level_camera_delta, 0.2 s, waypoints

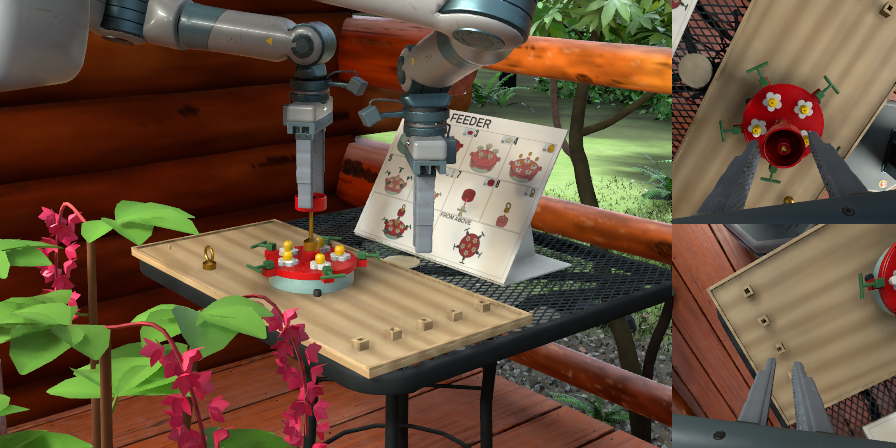R 132 413 1382, 1 100 1, -3 -1 100, 22. L -41 397 1601, 0 100 -1, -23 -1 -97, 64. Camera 1292, 0 27 96, 100 0 0

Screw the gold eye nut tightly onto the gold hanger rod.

R500500500 L498471501500500500500
